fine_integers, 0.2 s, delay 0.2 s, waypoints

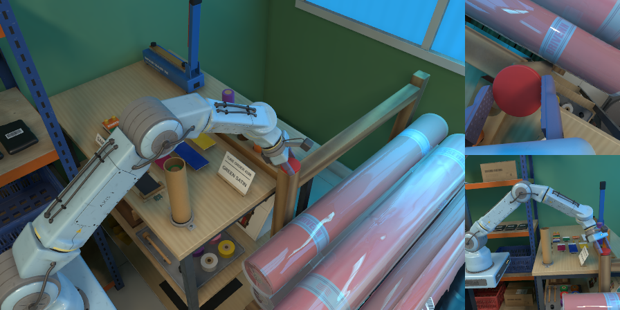R 743 -109 135, 34 -40 -85, -76 -65 0, 56. Base. Camera 126 -566 917, 47 54 -69, 75 -66 0
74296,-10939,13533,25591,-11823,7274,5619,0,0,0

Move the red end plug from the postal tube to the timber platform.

74310,-10932,13554,25555,-11748,7193,7200,5,-24,1
